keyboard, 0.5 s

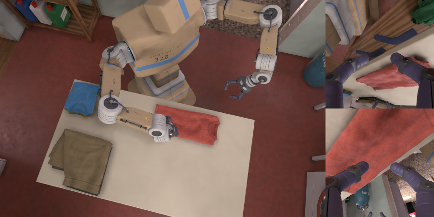R 61 1155 241, 25 90 37, -50 -21 84, 32, tips 0 -25 146, 0 24 147. L 373 1154 424, -45 89 -5, 50 21 -84, 32, tips 0 25 146, 0 -24 146. Base. Camera 1263, 0 96 27, 100 0 0

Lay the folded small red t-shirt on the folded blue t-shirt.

R> d7 s5 k3 q5 z14 thumb 0 -7 0 index 0 7 0 L> a25 s21 k2 q5 l1 z14 thumb 0 7 0 index 0 -6 0
